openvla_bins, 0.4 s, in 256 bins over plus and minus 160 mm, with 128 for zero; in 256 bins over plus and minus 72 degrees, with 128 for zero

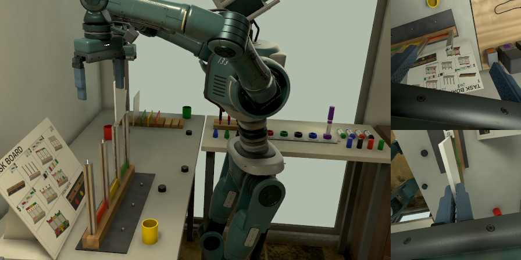R -255 -167 1361, -3 93 37, -100 -6 6, 4. L -222 -98 961, -4 93 37, -56 29 -78, 110. Base. Camera 763, 3 -93 -37

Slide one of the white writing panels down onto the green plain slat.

127 133 130 128 128 128 0 128 128 128 128 128 128 255 128 128 128
